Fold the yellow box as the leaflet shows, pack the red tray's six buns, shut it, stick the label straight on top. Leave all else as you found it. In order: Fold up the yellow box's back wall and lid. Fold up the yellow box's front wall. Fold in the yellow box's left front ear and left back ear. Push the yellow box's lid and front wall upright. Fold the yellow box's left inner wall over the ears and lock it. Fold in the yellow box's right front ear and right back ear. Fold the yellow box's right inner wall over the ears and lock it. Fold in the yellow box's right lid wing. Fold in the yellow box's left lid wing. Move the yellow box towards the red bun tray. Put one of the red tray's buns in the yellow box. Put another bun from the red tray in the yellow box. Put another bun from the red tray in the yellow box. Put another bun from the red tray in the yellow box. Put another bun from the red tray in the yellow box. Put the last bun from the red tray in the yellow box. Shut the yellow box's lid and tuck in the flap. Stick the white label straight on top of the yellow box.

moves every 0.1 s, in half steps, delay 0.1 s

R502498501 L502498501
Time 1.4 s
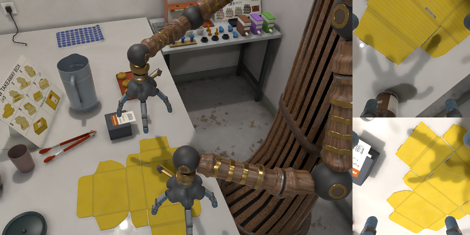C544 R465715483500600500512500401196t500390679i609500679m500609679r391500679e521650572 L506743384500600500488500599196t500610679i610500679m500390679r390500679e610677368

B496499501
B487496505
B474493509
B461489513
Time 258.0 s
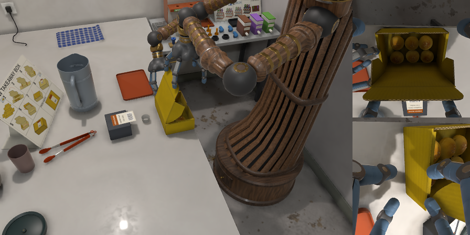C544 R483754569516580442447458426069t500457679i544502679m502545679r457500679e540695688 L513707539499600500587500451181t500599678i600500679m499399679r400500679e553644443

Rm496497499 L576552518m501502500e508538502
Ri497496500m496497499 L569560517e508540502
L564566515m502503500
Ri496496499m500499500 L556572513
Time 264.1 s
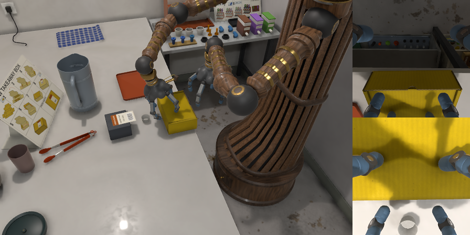C544 R485750531530595508454521414119t500431679i565504680m500570679r431500679e504667621 L538743545493600498587505450156t500589679i588500679m500413679r412500679e558666445

R508440519497500516500t500501500i500496499m500499500r501500500 L499482502501500498500t500496500m500502500r501500500
R516456527496500518500t500501500m500499500e491476551 L499482502500500496500t500497500i498500500r502500500
R515460529495500520500t500507499i492499499m500491499r509500499 L497482501m500502500
R510470520496500514500t500503500i501500500m500497500r503500500 L497488501
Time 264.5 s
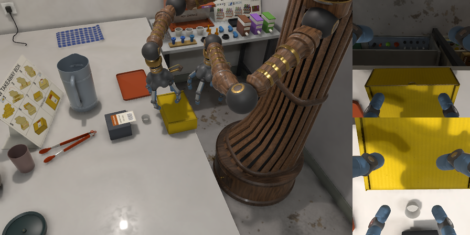C544 R486738535517598505452513413116t500432679i564500679m500568679r432500679e502661631 L537739545495600498587504450152t500585679i586500678m500414679r414500679e557664444

Rt500506499i494500499m500492499r508500499
R502498501t500498500i505500500m500502500r498500500
L503500499
Ri505500501r497500501
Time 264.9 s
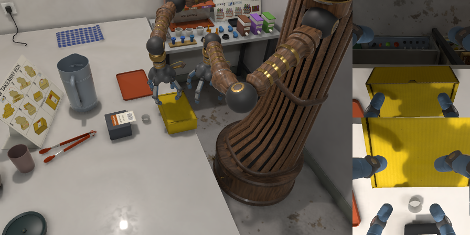C544 R487735537513599503451509413106t500437678i561500678m500562678r438500678e501659636 L537738545495600498587504450151t500585679i585500678m500415679r415500679e557663444

hold
hold
R503498504 L503500504
hold
L504498502
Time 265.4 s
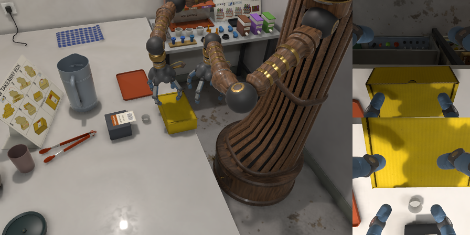C544 R487735537514599503451510413110t500435678i565500679m500564678r435500679e501659636 L537738545495600498587504450151t500585679i585500678m500415679r415500679e557663445

hold
hold
R484500492498500508500t500503501i497500500m500498501r502500500 L512534499497500512500
R467504485497498516500t500504500i493500499m500493500r507500499 L521570499494500526500
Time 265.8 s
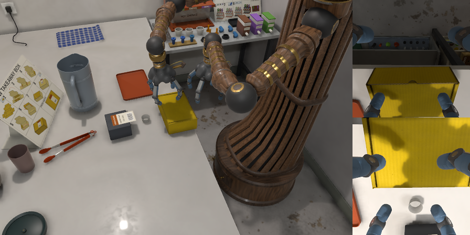C544 R487735537514599503451510413110t500435678i565500679m500564678r435500679e501659636 L537738545495600498587504450151t500585679i585500678m500415679r415500679e557663445

R463504480496498518500t500501500i498500500m500498500r502500500 L521582499493502530500e507536512
R463504480494498517500t500505500i495500500m500495500r505500500 L512578499493502528500e503532517
R460504481493498519500i496500500m500496500r504500500 L496570498495500524500e504530515
R460504481493498519500i495500500m500495500r505500500 L486558498496500518500
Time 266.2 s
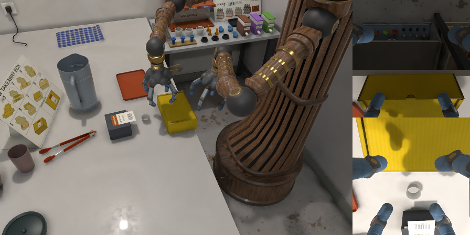C544 R479736533502600500452501412103t500438679i561500679m500561679r439500679e501657634 L539755545475597493584518449151t500585679i585500678m500415679r415500679e558671447

R460504481493498519500t500505500i495500500m500495500r505500500 L478534494498500510500
R462506482494498517500t500505499i493500499m500493499r507500499e499498488 L475512493
R463504480496500518500t500514497i481500495m500481495r518500495e499494488 L472502493
R463504480495500520500t500503500i497500500m500497500r503500500e500500487 L480496495
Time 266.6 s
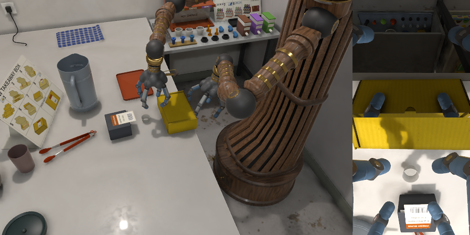C544 R469738528489599496454491412090t500445679i555500679m500554679r445500679e501657632 L534763543467594491583524449150t500585679i585500678m500415679r415500679e559674449

R463504480493498519500t500503501i498500501m500499501r502500501e501504489 L514472502502500492500
R462504482493498519500t500501501i498500501m500498501r502500501e501504489 L545442512504500482500
R462504482493498519500t500511497i484500495m500484495r516500495e501504489 L543418512506500478500
R462504482493498519500t500503501i497500501m500497501r503500501 L525406503505502476500
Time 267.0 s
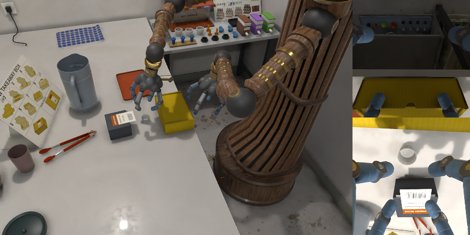C544 R459739524475597492456481412078t500451679i548500678m500548678r452500678e501656630 L537757544473596493584519449150t500585679i585500678m500415679r415500679e559671447

R462504482494498517500t500502501i500500502m500500502r500500502 L510416474504508478500
R462506482496498518500t500501500i499500501m500499501r501500501 L502432444503514484500e531432435
R463506480495498520500t500513496i483500494m500483494r517500494 L500446420501518489500
R466504482494498517500t500503500i499500500m500499500r501500500 L501452410500522491500
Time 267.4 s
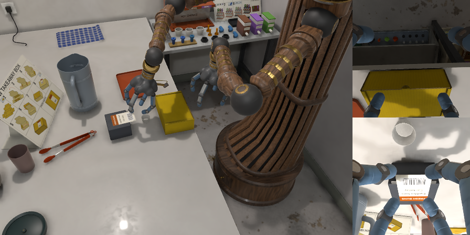C544 R450741519463592488461473412067t500456678i542500678m500542678r458500678e501658628 L540740538488599497583509445150t500585679i585500678m500415679r415500679e562660438

R480502491495500511500t500505499i493500498m500493498r507500498 L500454407500522491500
Rt500495503i509500504m500509504r491500504 L497456408498522490500
L484464408499522493500e565436447
Rt500497502 L469472410498522495500
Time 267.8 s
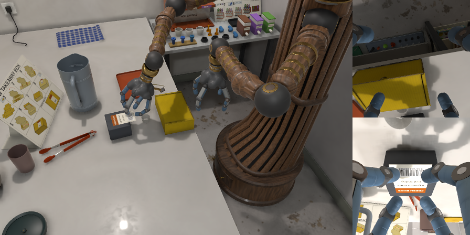C544 R445741516456588485464467413053t500462677i534500676m500534676r466500676e501659626 L540730518494600499573504431150t500585679i585500678m500415679r415500679e577645421

L462478411500524496500
L458480411500524496500
R501498503 L456480411499524497500
L456480411499524497500
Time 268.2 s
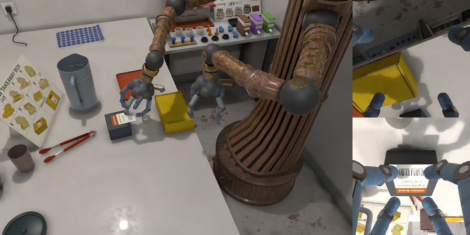C544 R445741516456588485464467413062t500459679i541500679m500540679r459500679e501659627 L532724497498600500559502419150t500585679i585500678m500415679r415500679e591635412

L455480412499522497500e528474487
L459482419499520497500e517474492
L475490450498514499500
L493496486
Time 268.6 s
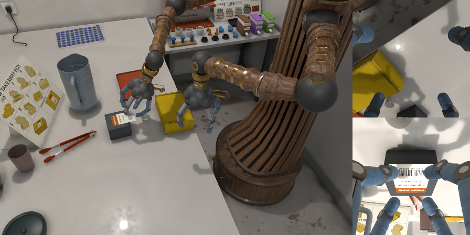C544 R445741516456588485464467413062t500459679i541500679m500541679r459500679e501659627 L523721477500600501544501410150t500585679i585500678m500415679r415500679e599628409

hold
hold
hold
hold
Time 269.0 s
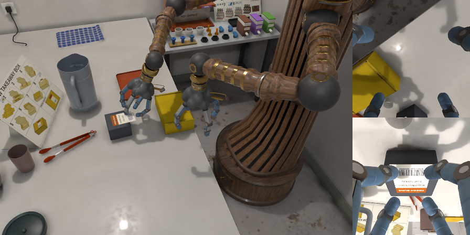C544 R445741516456588485464467413062t500459679i541500679m500541679r459500679e501659627 L522720475500600500542500409150t500585679i585500678m500415679r415500679e599628409

R513530506498500510500t500502499i498500499m500498499r502500499
R520556509496500518500t500505498i493500498m500493498r507500498e512538512
R509550504496500514500t500504500i496500500m500496500r504500500e510532502
R490528498t500502499i497500499m500497499r502500499e506516487
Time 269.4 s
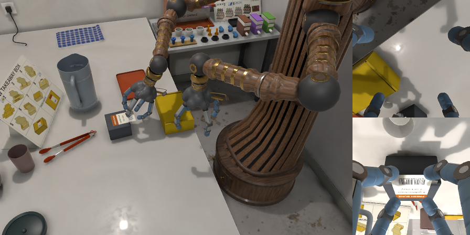C544 R446748517450585483466463414058t500461678i539500678m500539678r461500678e503663628 L522720475500600500542500409150t500585679i585500678m500415679r415500679e599628409

R477512493t500499501i501500501m500501501r499500501
R473500492t500504501i497500501m500497501r503500501
R484496497t500503501i498500501r502500501
R499494502t500504500i496500500m500496500r504500500
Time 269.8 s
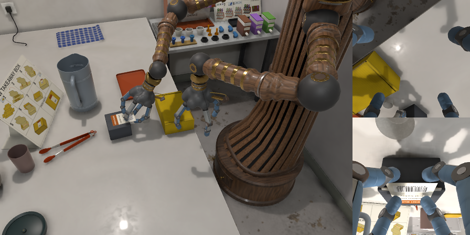C544 R442752515448584483467462414054t500463679i537500678m500536678r463500678e503665625 L522720475500600500542500409150t500585679i585500678m500415679r415500679e599628409

R505492504501500498500t500506500i495500500m500495500r505500500
R505492504i495500500m500495500
R504492502t500505500i496500500m500495500r504500500
R504492502498500499500t500505500i495500500m500495500r505500500
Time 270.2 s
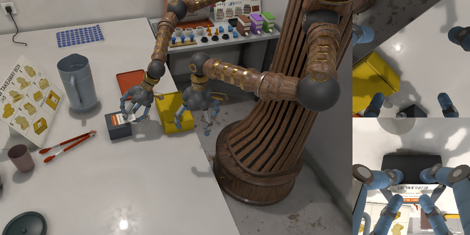C544 R442750515449584483466463414042t500470679i531500679m500531679r468500679e503664625 L522720475500600500542500409150t500585679i585500678m500415679r415500679e599628409

R504492502499500497500t500505500i495500500m500495500r505500500
R505492504t500505500i495500500m500495500r505500500
R503492504501500498500t500505500i495500500m500495500r505500500
R503492504502500496500t500505500i495500500m500494500r505500500
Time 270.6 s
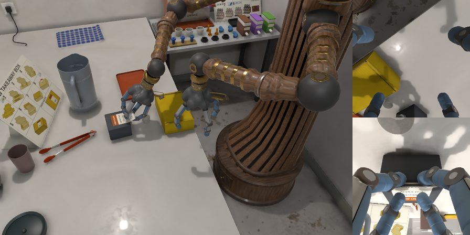C544 R442749515450585483466463414030t500476679i526500679m500526679r473500679e503664626 L522720475500600500542500409150t500585679i585500678m500415679r415500679e599628409

R504492502t500505500i495500500m500494500r505500500
R504492502501500498500t500506500i495500500m500494500r505500500
R503494504i495500500m500494500r505500500
R503494504i494500500r505500500
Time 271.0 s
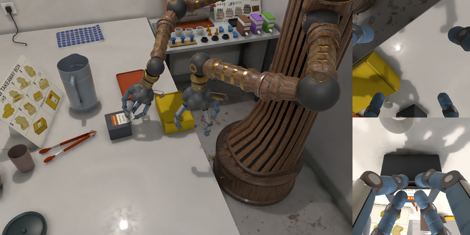C544 R443748516452586484465464413018t500482679i521500679m500519679r479500679e503663626 L522720475500600500542500409150t500585679i585500678m500415679r415500679e599628409

Rt500503498i496500498m500496498r504500498
Rt500501500i497500500m500499500r503500500
Rt500503500i497500500m500497500r503500500
Rt500501499i499500499m500498499r501500499
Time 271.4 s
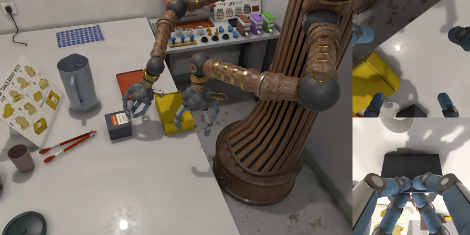C544 R443748516452586484465464413009t500486678i515500678m500514678r484500678e502663626 L522720475500600500542500409150t500585679i585500678m500415679r415500679e599628409

Rt500505497i493500496m500492496r507500496
Rt500501499i498500499m500498499r501500499
Rt500504498i495500498m500494497r505500498
Rt500507497i491500496m500490495r509500496
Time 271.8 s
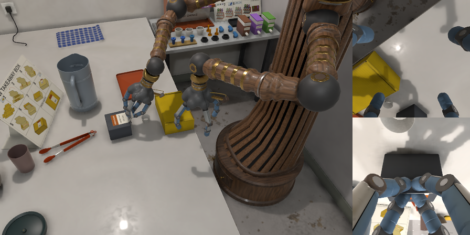C544 R443748516452586484465464413007t500487678i514500678m500513678r486500677e502663626 L522720475500600500542500409150t500585679i585500678m500415679r415500679e599628409

R501498503i490500495
Rt500506497i492500496m501491495r507500496
R502494501501500498500t500505498i493499496m501492496r506500497
R494476499502500492500
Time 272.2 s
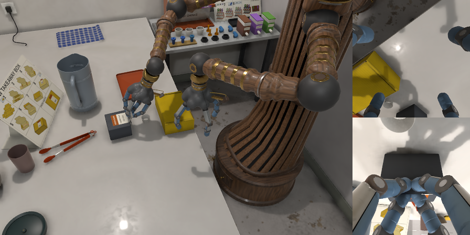C544 R443748516452586484465464413005t500488678i512501678m500512678r487500677e502663626 L522720475500600500542500409150t500585679i585500678m500415679r415500679e599628409

R486456498503500488500m500492496e491468476
R480448495504500486500e490460469
R477450493505500485500
R474454494506500483500
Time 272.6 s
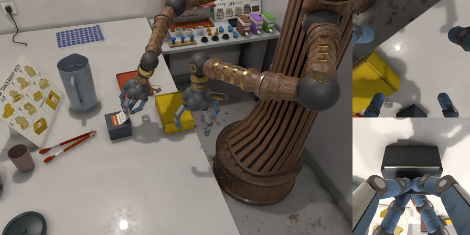C544 R440740515459590486463469412004t500488678i512501677m500512678r488500677e501656622 L522720475500600500542500409150t500585679i585500678m500415679r415500679e599628409

R470454493506500483500r506500497
R470454493505500485500
R472452493505500485500t500505497r507500496
R478440494508500479500
